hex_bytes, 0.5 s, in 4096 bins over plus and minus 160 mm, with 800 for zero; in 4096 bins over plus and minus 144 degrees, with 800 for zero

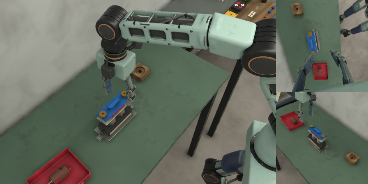R -58 706 544, 0 100 0, 85 0 -53, 70. Base. Camera 1841, 0 79 62, 100 -1 0

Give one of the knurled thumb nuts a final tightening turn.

done
